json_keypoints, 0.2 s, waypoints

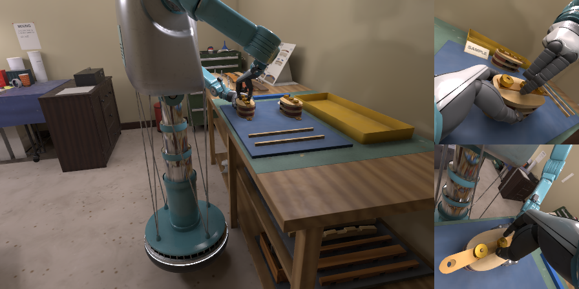R 332 -78 949, 0 0 -100, -41 91 0, 18, tips 14 23 124, 16 69 125, 6 43 72. L 340 -61 901, -25 -92 -31, -97 24 7, 71, tips 16 -3 124, 22 -90 125, 5 -88 125. Base. Camera -218 -1164 1266, 32 85 -41, 93 -37 -5
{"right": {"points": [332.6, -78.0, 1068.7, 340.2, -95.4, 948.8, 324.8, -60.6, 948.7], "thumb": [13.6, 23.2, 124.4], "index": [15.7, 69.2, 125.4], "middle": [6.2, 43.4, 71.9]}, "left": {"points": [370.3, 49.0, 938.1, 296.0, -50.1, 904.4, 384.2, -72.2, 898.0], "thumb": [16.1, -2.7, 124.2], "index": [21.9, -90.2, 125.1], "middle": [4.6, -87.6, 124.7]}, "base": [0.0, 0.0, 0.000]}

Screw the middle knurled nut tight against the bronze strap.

{"right": {"points": [334.8, -79.9, 1069.3, 345.9, -94.8, 949.3, 323.7, -65.2, 949.4], "thumb": [14.3, 23.8, 124.5], "index": [15.5, 69.0, 125.5], "middle": [5.7, 43.2, 73.6]}, "left": {"points": [370.4, 48.8, 936.9, 303.3, -52.1, 902.7, 376.9, -70.5, 897.0], "thumb": [15.2, -13.8, 124.3], "index": [21.9, -81.2, 125.1], "middle": [3.3, -86.5, 124.8]}, "base": [0.0, 0.1, 0.000]}
